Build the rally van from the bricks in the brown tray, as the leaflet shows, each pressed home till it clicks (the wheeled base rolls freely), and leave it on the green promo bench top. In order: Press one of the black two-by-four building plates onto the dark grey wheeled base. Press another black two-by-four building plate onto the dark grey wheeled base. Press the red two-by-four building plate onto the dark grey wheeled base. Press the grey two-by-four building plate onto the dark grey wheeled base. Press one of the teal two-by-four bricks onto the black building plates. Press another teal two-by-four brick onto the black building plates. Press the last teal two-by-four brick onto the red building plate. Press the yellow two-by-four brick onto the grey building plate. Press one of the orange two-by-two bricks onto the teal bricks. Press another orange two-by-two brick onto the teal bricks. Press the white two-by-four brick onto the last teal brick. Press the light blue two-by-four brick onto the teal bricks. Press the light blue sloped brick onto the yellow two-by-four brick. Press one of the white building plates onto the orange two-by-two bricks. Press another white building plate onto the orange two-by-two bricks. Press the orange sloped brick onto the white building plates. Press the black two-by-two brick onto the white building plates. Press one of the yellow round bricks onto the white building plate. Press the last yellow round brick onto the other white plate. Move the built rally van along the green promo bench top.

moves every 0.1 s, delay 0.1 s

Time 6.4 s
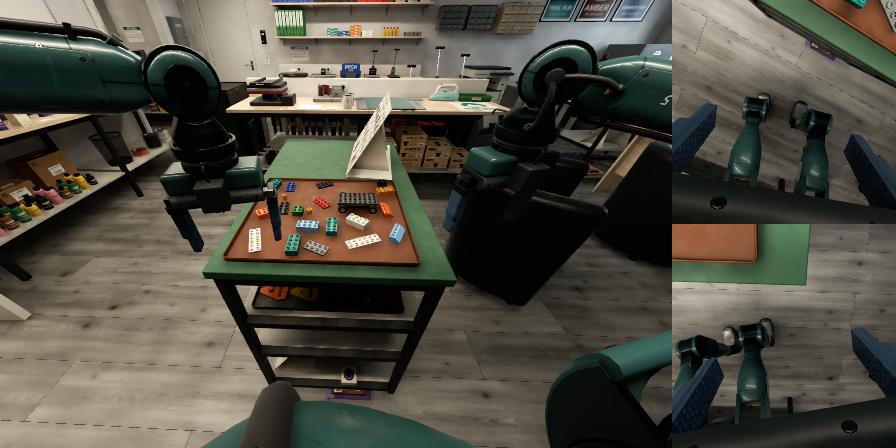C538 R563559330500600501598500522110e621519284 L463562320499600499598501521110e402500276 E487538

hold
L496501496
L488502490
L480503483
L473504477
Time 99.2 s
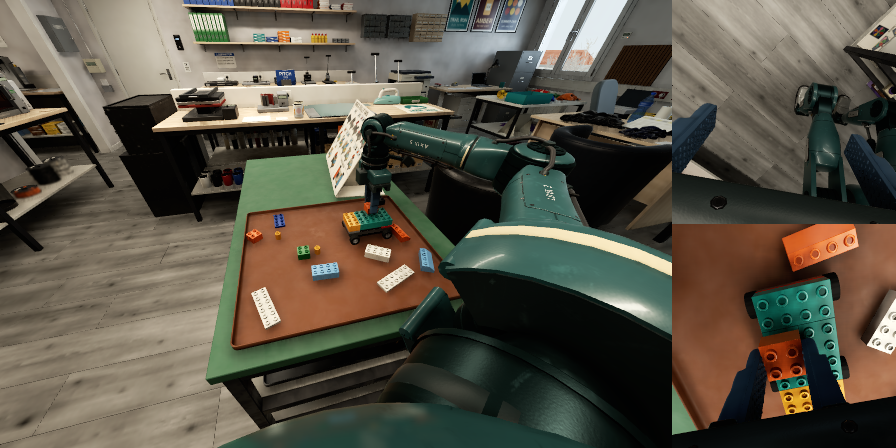C537 R526589390501600500525500403030e581539339 L400571217500600500572500569110e396538145 E456537

R500508500
R501511500499500500500
R501513500
R501511500
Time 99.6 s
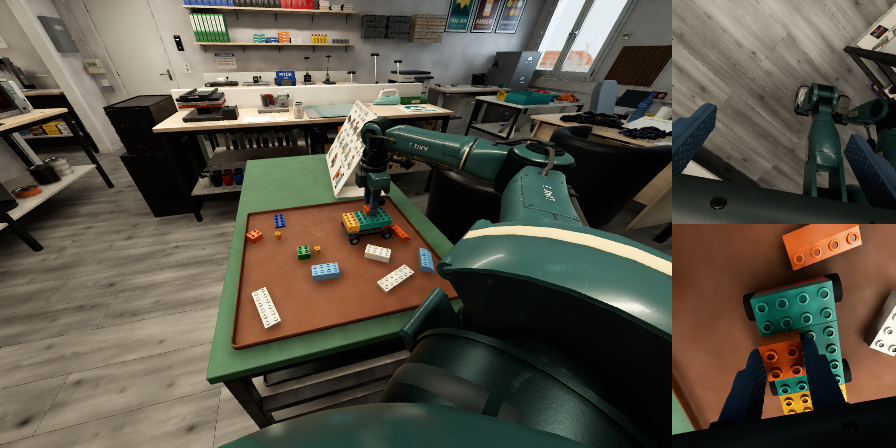C537 R525590390500600500525500403030e581539340 L400571218500600500572500569110e396538146 E456537

hold
hold
R502506500
R502502500500500499510
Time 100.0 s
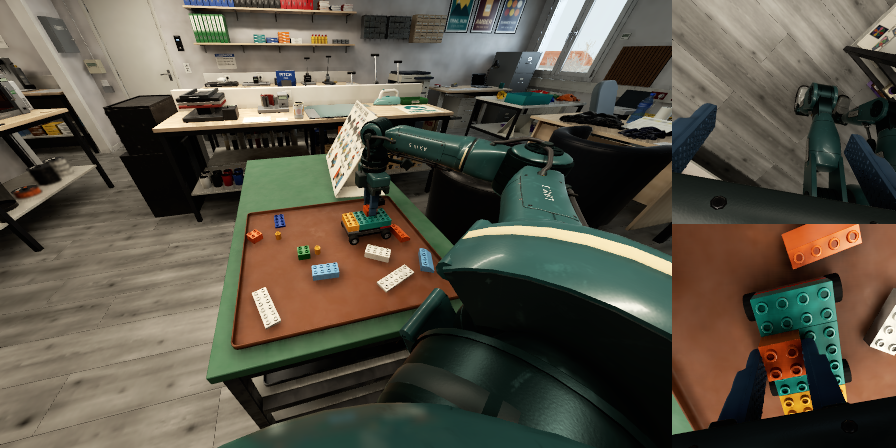C537 R525590390500600500525500403030e581539340 L400571218500600500572500569110e396538146 E456537

R502501500
hold
R500499500
R500497500
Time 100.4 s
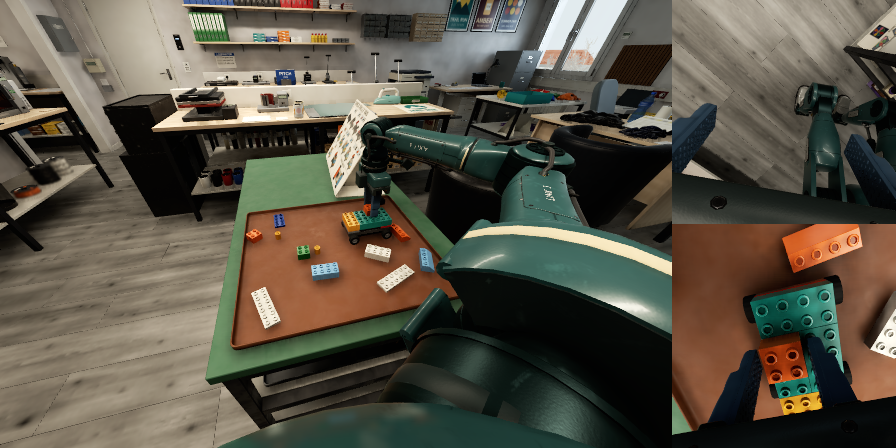C537 R526590390501600500525500403040e581539339 L400570217500600500572500569110e396538145 E456537

R499489500
R498479500500499501500
R489470499500498501500
R478468498500496500500
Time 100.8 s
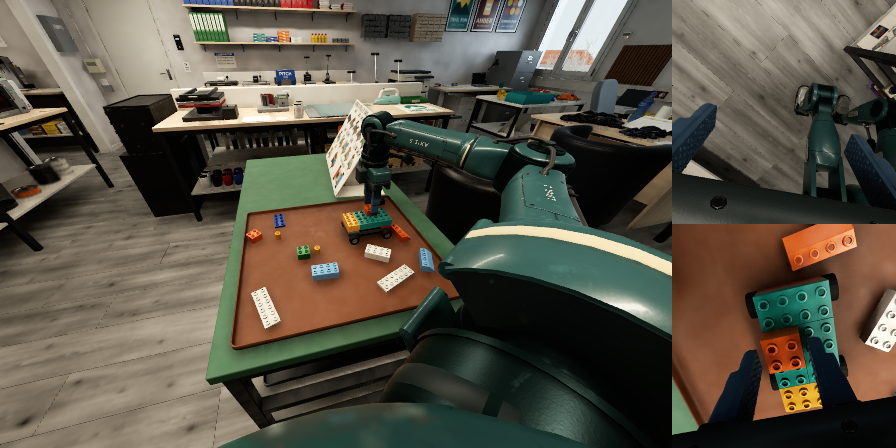C537 R525586390501600500526500403040e581539339 L400570217500600500572500569110e396538145 E456537

R462483496500492499500
R448503494500489500500e467493516
R442514492500487500500
R442514493500487500500
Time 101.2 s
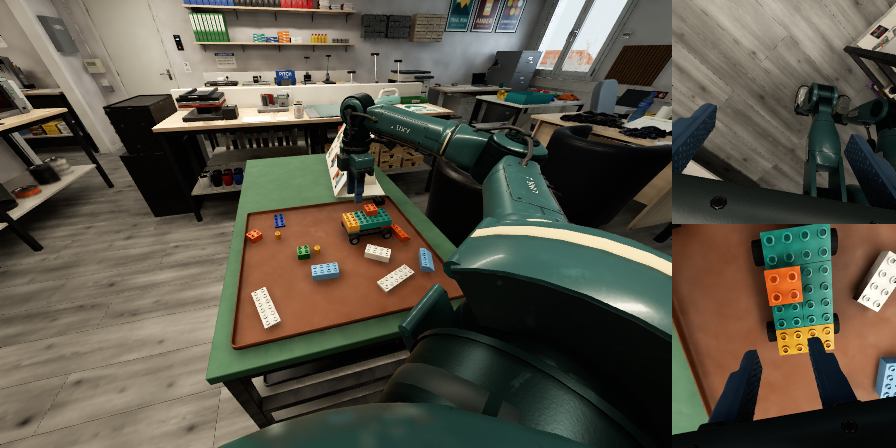C537 R510579388501600500536500407040e571536345 L400571217500600500572500569110e396538145 E456537

R442514493500488500500
R441514493500488501500
R442513492500487501500
R442513493500487501500
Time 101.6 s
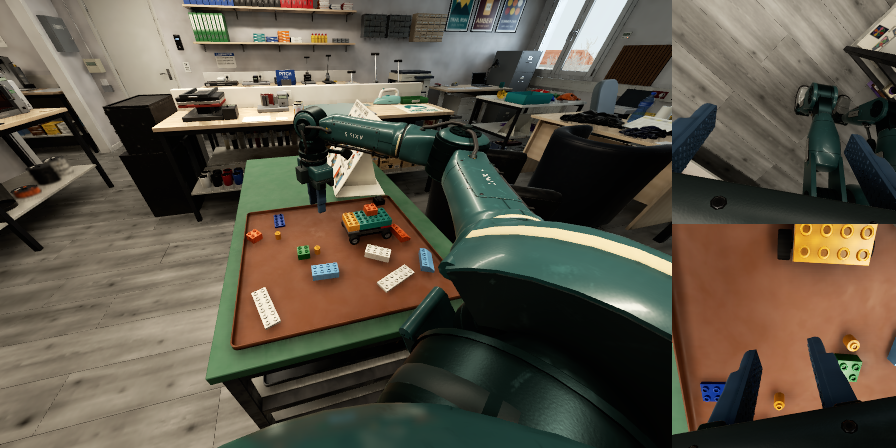C537 R485585385501600500553500415040e551536351 L400570217500600500572500569110e396538145 E456537

R442514493501488500500
R442513493501488500500
R446512493500488501500
R451511494500489501500
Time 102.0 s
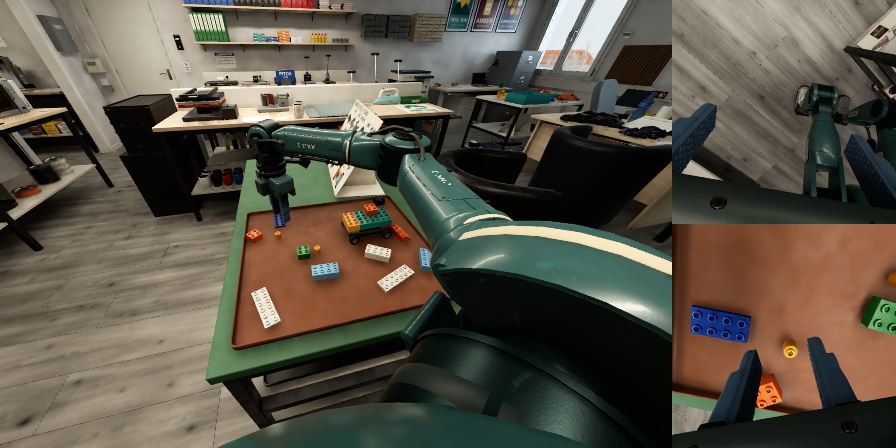C537 R459591381501600500568499427040e528538351 L400570217500600500572500569110e396538145 E456537

R463509496501492501500
R475506497501495500500
R488502499
R496501500
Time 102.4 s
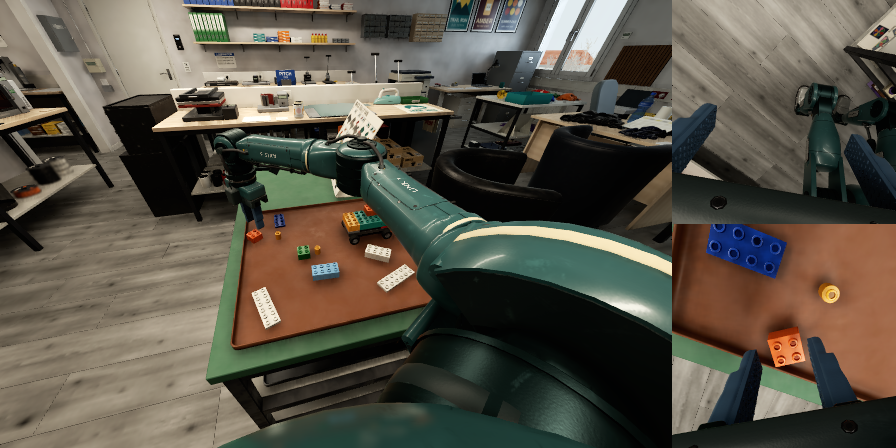C537 R443595379500600500577500436040e511540347 L400571217500600500572500569110e396538145 E456537

R500500501500500501500
hold
R500501500
R501505497
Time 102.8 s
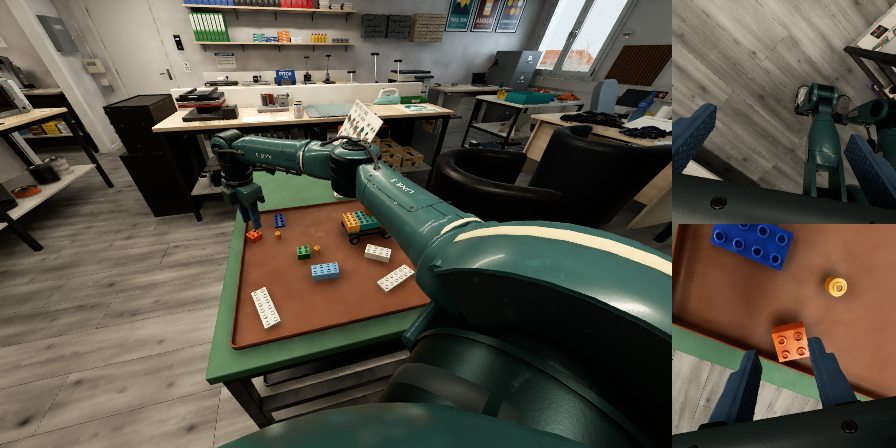C537 R442595379500600500577500436040e510540346 L400570217500600500572500569110e396538145 E456537

R502510494
R502515496
R500518499
R500517499500499500500
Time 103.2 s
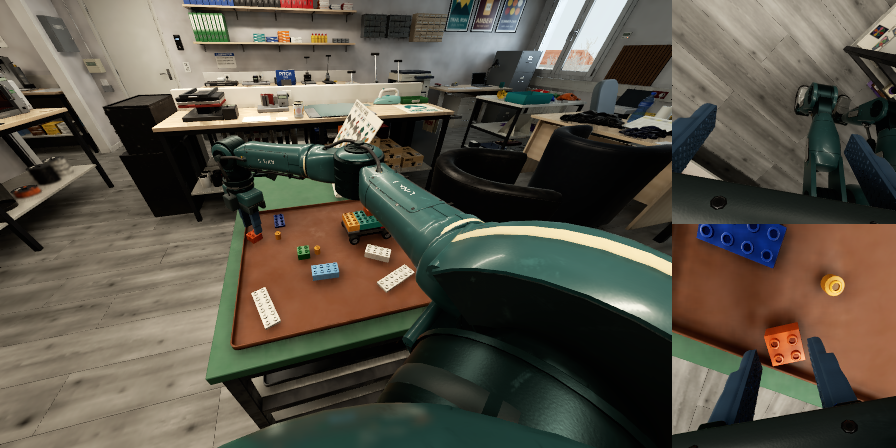C537 R442599377500600500577500436040e511542347 L400570217500600500572500569110e396538145 E456537

R500514499
R500508500
hold
hold
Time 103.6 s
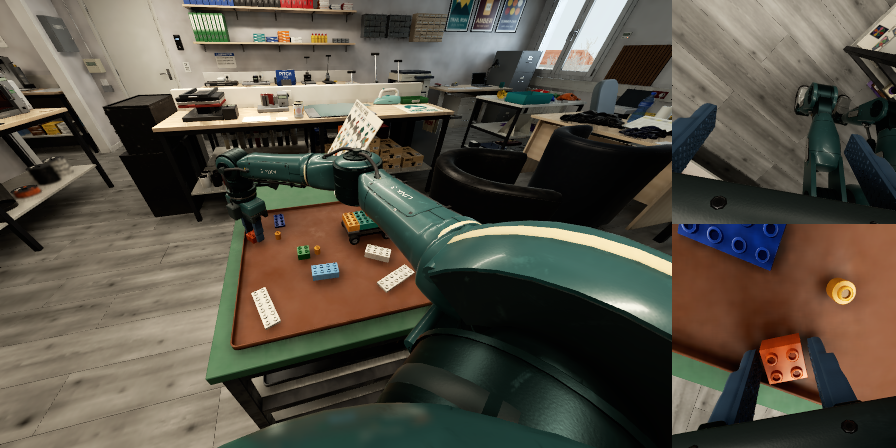C537 R442605377500600500577500437040e511544347 L400570217500600500572500569110e396538145 E456537

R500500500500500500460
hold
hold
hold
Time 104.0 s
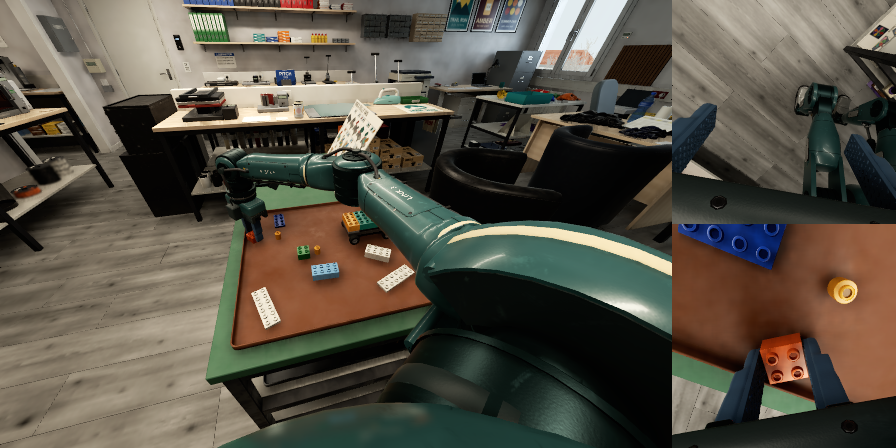C537 R442605377500600500578500437031e511544347 L400570217500600500572500569110e396538145 E456537

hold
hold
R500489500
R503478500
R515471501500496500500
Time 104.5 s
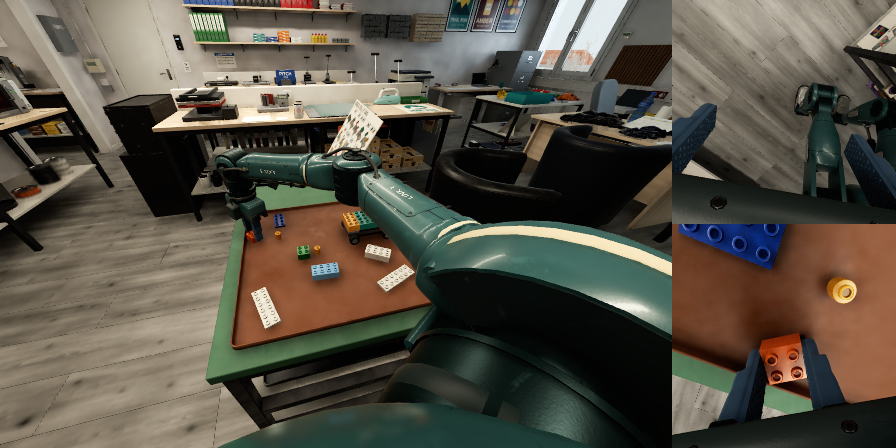C537 R442603377500600500578500437030e511544347 L400571217500600500572500569110e396538145 E456537

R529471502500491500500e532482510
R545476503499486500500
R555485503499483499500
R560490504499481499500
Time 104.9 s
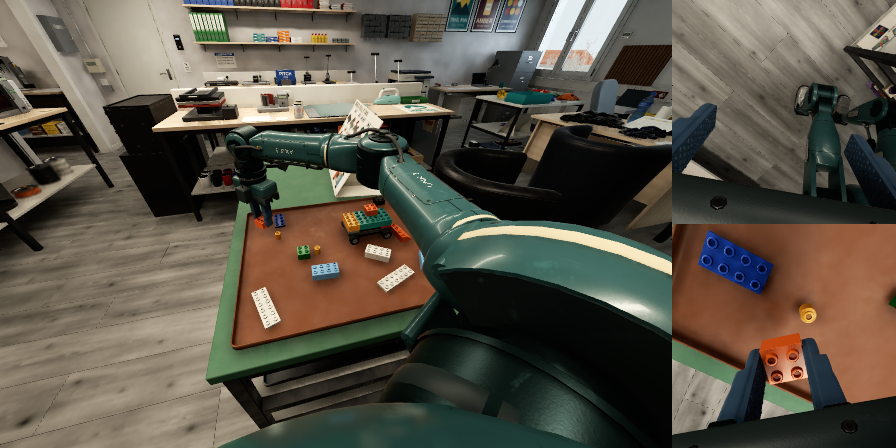C537 R454591378499600501585501447031e524537350 L400571217500600500572500569110e396538145 E456537

R561490504499481499500
R560490503499481500500
R560490503499481500500
R561490504499481499500
